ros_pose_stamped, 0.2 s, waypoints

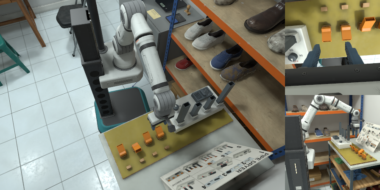R 117 -557 200, 0 -1 -100, -98 -21 0, 54. Base. Camera -71 -888 1044, 15 51 -84, 97 -26 2
pose: {position: {x: 0.1166, y: -0.5570, z: 0.2001}, orientation: {x: 0.779, y: -0.627, z: 0.003, w: 0.002}}
gripper: {position: 0.0544}
base: {forward: 0.0000, left: 0.0000, turn_left: 0.000}

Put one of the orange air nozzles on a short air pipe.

pose: {position: {x: 0.0728, y: -0.5679, z: 0.1302}, orientation: {x: 0.781, y: -0.625, z: -0.001, w: 0.001}}
base: {forward: -0.0007, left: 0.0000, turn_left: -0.001}
